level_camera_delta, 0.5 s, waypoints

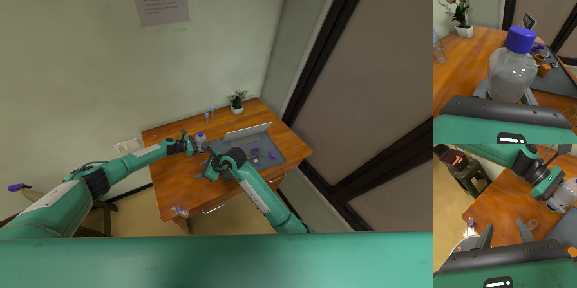R -69 623 339, -61 76 20, 32 0 95, 54. L -65 728 568, 86 36 36, 39 1 -92, 60. Base. Head -1 52. Camera 776, 0 79 62, 100 0 0

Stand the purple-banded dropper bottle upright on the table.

R405560390478500435500 L500500500500500500495 B500500500
